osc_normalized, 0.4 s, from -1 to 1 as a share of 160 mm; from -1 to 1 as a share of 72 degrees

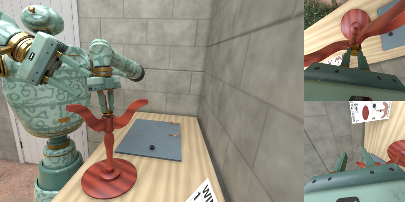R 617 -93 437, 63 57 -52, -32 -41 -85, 46. L 495 50 308, 17 -1 -99, 5 100 0, 21. Base. Camera 993 -247 505, -65 71 -27, 73 69 4

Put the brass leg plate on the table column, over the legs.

[0.000, 0.000, 0.000, 0.000, 0.000, 0.000, 0.17, 0.002, 0.001, -0.061, 0.000, 0.000, 0.000, 1.00, 0.000, 0.000, 0.000]
